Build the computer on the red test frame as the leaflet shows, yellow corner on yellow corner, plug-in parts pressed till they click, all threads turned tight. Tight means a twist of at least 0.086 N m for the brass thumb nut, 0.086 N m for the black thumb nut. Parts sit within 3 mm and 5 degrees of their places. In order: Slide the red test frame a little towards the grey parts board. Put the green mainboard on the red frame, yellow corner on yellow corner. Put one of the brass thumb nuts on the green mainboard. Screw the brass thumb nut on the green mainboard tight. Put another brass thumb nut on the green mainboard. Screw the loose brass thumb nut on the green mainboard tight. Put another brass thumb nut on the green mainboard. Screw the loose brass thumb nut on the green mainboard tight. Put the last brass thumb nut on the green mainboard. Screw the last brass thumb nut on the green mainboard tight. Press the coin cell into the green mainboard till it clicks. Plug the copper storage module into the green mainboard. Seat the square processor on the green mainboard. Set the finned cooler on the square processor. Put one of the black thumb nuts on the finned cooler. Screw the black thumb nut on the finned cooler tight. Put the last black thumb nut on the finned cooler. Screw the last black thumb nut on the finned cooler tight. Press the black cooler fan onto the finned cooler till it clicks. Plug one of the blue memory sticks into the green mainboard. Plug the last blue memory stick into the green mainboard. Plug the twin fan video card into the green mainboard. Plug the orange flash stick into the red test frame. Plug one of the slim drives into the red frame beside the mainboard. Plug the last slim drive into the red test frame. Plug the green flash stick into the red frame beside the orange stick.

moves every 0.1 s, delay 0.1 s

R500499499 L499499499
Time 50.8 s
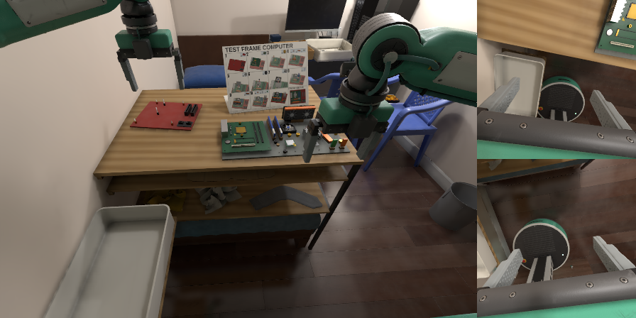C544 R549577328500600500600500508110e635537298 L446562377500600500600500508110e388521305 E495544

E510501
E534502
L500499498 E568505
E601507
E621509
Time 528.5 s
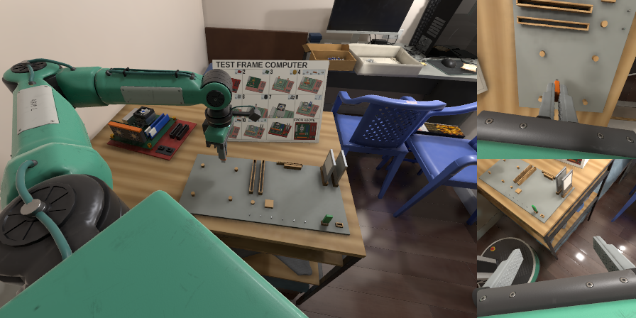C547 R616573276461572557580495560110e638535152 L483615358501600500477500403007e392557350 E540547

L444504529501502500500
L444505529500502500500
L443505529500502500500
L443506529501502501500
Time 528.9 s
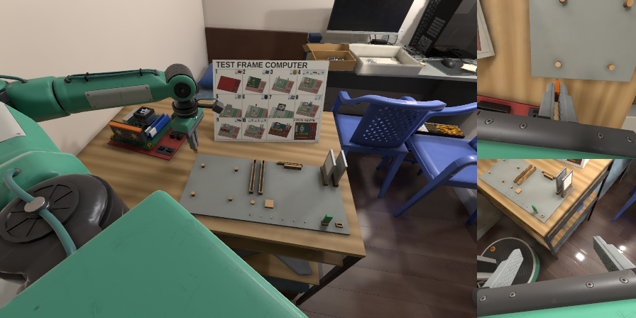C547 R616573276461572557580495560110e638535152 L459617371501600500474500404007e375558334 E540547

Re500498501 L444507528501503501500e481503473
L445508528e485504476
L448508527500502500500e488502481
L456509522e493499488
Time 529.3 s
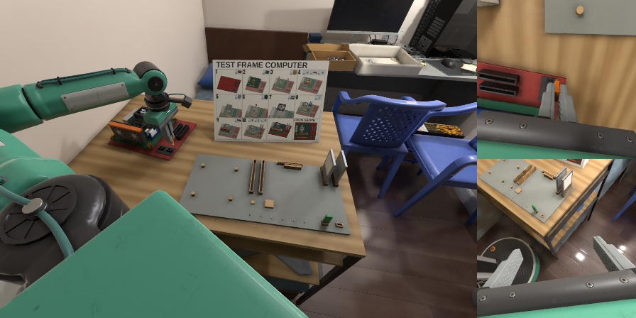C547 R616573276461572557580495560110e638535152 L436620383501600500471501404007e367559322 E540547

L466510517501501500500e496501492
L481511509501501500500
L492511503
L498507500
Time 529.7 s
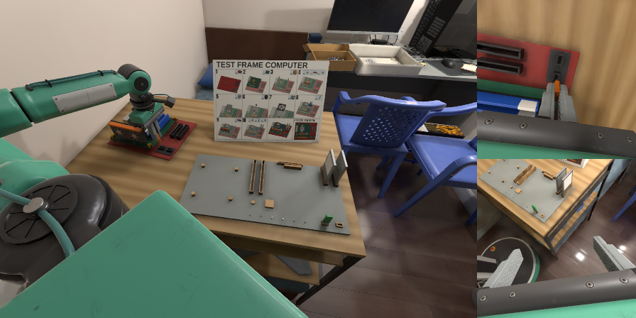C547 R616573276461573557580495560110e639535152 L424625389502600500469501405007e364559317 E540547

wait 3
L500499499
hold
L502499498
hold
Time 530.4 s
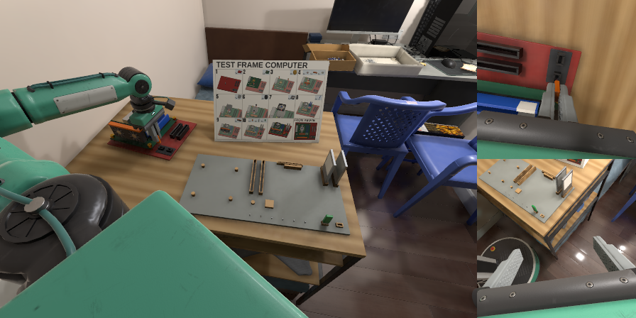C547 R616573276461573557580495560110e639535152 L424627389501600501469501405007e364559317 E540547

hold
hold
hold
L499501499500500501500
L499503500
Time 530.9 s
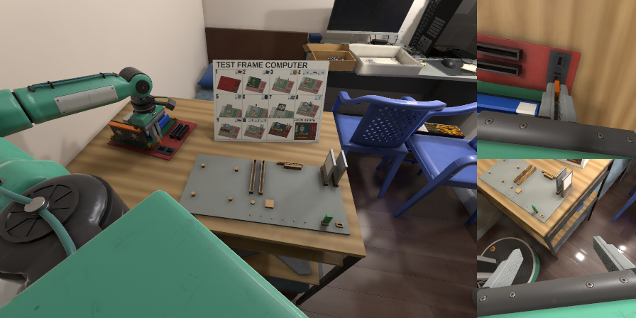C547 R616573276461572557580495560110e639535152 L424627389501600501469501405007e364559317 E540547

L499504500500500501500
L500504499
L500504499
L500504499
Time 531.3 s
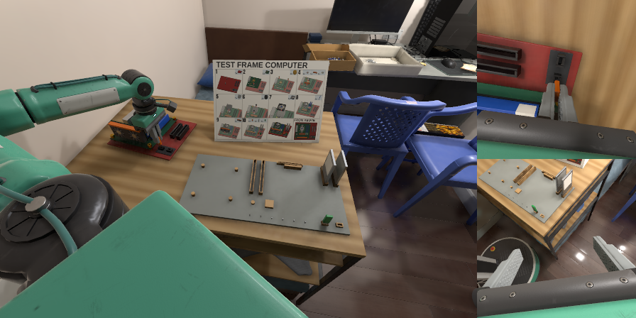C547 R616573276461572557580495560110e638535152 L424629389500600500469500405007e365559318 E540547

L500504499
L500504498
L499504499
hold
